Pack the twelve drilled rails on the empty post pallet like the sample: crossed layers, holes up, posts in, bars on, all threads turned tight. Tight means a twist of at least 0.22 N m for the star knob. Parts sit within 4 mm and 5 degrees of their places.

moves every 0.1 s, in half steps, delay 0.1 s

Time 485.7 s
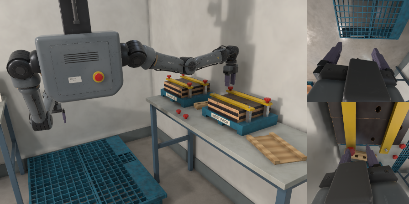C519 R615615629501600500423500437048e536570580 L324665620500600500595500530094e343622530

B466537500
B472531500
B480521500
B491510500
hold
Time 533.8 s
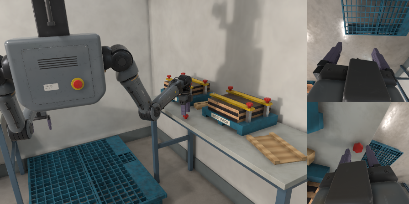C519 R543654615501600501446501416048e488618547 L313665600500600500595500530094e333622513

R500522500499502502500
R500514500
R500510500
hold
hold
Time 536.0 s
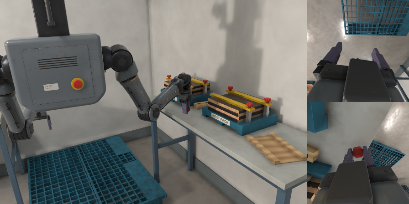C519 R545646616510599506448511415033e487619544 L313665600500600500595500530094e333622513

R528400503513490479500
R536408506510490482500
R547420510506488487500
R564440517503488492500
R579462522499488496500
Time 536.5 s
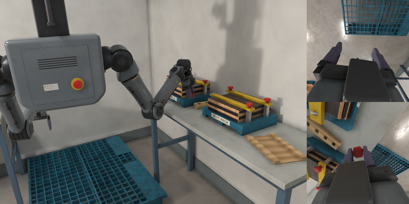C519 R556621617524595518460527412033e495614549 L313665600500600500595500530094e333622513

R591478524496488499500
R597486526491490501500
R591490524488490504500
R579490522489492507500
R558492515492494506500
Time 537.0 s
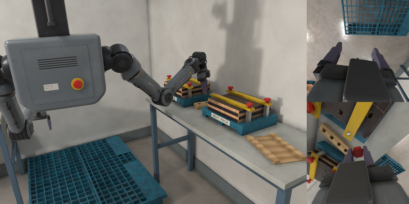C519 R580616624521597513469519407033e510597561 L313665600500600500595500530094e333622513

R537496508493496502500
R516500503491468497500
R504502501485426493500
R500502500482402492500
R500500500482398492500
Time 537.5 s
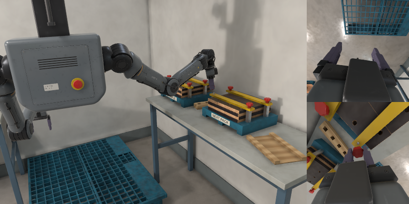C519 R587615626518598509507508401033e513591564 L313665600500600500595500530094e333622513

R502498501482398490500
R500500500480398489500
R500500500480398491500
R500500500480398491500e516472508
R500500500480398491500e525458508
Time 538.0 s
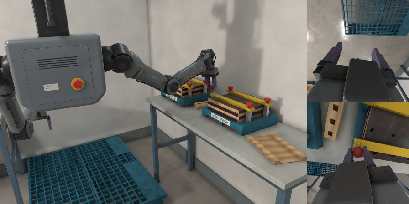C519 R587615626519598509587488452033e515587565 L312665600500600500595500530094e333622513

R500498500480396491500e527452507
R500498500482396492500
R500500500482398492500
R500500500480398491500e518472498
R500500500480398491500e509486499
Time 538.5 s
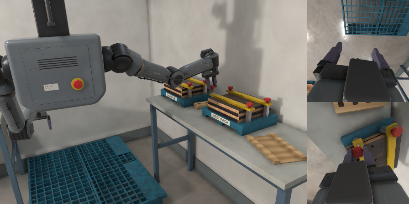C519 R587615626519598509585479548033e522576566 L313665600500600500595500530094e333622513

R500500500480398491500e503498499
R500500500482398490500e501498498
R500500500482396490500e498502499
R501500498480398489500e500502500
R500500500485428493500e500500500
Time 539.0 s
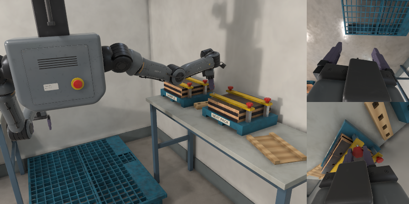C519 R587615626518598510504489599033e522576565 L313665600500600500595500530094e333622513

R500498500494470498500
hold
hold
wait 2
R499500502
hold
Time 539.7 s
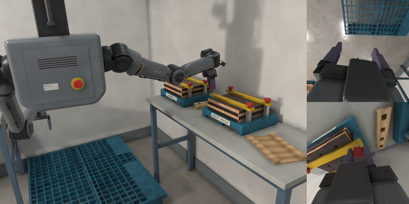C519 R587615626518598510481494598033e522576566 L313665600500600500595500530094e333622513

R499500502
hold
hold
R503504499
R507510498
R509514499
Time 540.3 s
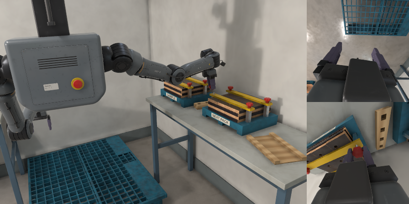C519 R588616626518598510481494598033e523576565 L313665600500600500595500530094e333622513

R509516499
R507516498501498498500
R505512497
R503510499500500500500
R504506501
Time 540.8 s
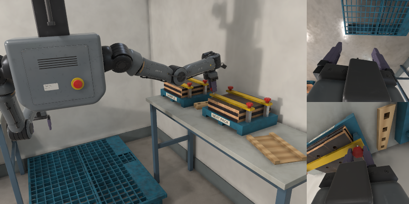C519 R589619626519598510480494598033e524576563 L313665600500600500595500530094e333622513

R503504503
R504504501
R506504502
R506504502499500502500
R503504503494500511500
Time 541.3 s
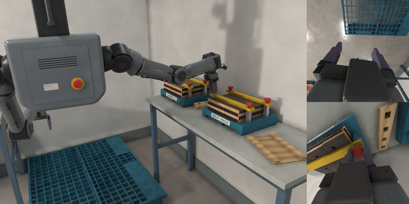C519 R591621626518598509480494598033e525574562 L313665600500600500595500530094e333622513

R499504502489500520500
R499502502489500521500
R500502500491500520500
R500500500494500513500
hold
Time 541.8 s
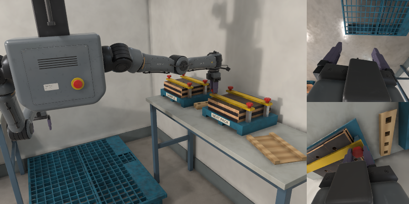C519 R591622626501600501481499598033e527560567 L313665600500600500595500530094e333622513

hold
hold
hold
hold
R497502497
hold
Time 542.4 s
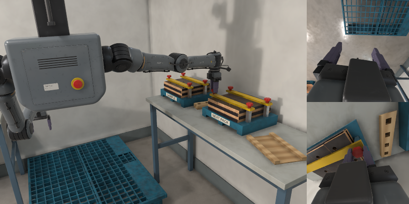C519 R591622627501600500481500598033e527560567 L313665600500600500595500530094e333622513

hold
R497502497499546502500
R497502497499592502500
R497502497499604502500e491530503
R497502497499606502500
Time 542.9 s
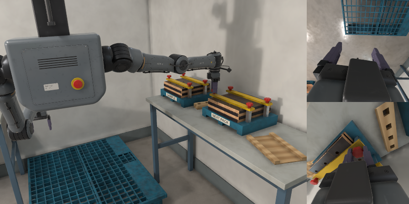C519 R591622626501600500525499597033e526565567 L313665600500600500595500530094e333622513

R497502497499608502500
R498502499499606502500
R498502499499606502500
R496502499500606500500
R496502499500606500500
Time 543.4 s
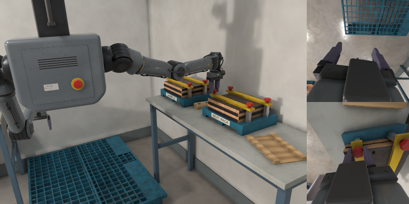C519 R591622626501600500596500529033e522573568 L313665600500600500595500530094e333622513

R498502499502606501500
R497502501502606501500
R497502501500606500500
R497502501500606500500
R499502502502606501500
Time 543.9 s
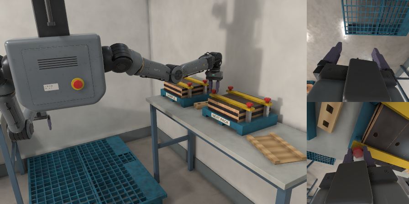C519 R590622626501600500575499433033e519575570 L313665600500600500595500530094e333622513

R499502502502606501500
R499502502502606501500
R499502502500606500500
R500502500500606500500
R500502500500606500500
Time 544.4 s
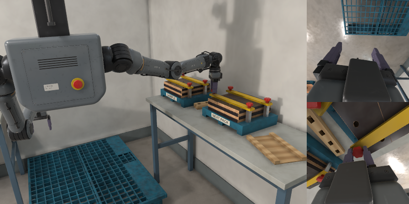C519 R590622626500600500482500402033e519568574 L313665600500600500595500530094e333622513

R500502500500606500500
R500502500500606500500
R500502500500606500500
R500502500500606500500
R500502500498606499500e501488503
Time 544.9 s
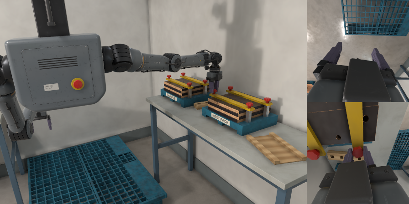C519 R590622626500600501407500464033e519559577 L313665600500600500595500530094e333622513

R501502498498606499500
R501502498500606500500e500500500
R501502498500606500500e498508499
R499502497498606499500
R499502497498608499500e502498501
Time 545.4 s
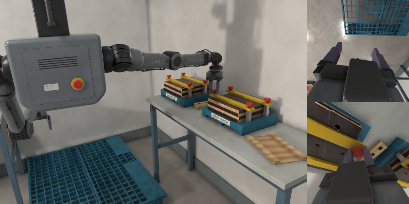C519 R591622626500600501420500561033e519558577 L313665600500600500595500530094e333622513

R499502497499600502500
R499502497499562502500
hold
hold
hold
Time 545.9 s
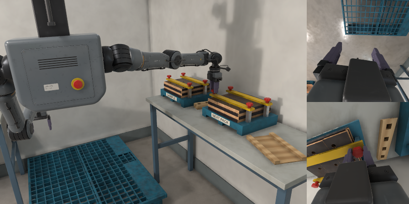C519 R591622626501600501467499594033e520557577 L313665600500600500595500530094e333622513

R498502499497500501510
hold
hold
hold
hold
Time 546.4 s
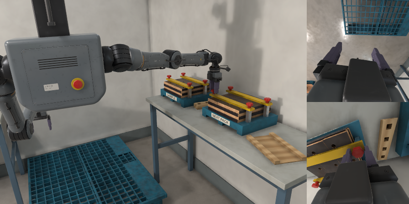C519 R590623626500600500467500595043e520557577 L313665600500600500595500530094e333622513

hold
R501498498500474500500e499514497
R501500498500430500500
R500502500500402500500
R499500502502392501500
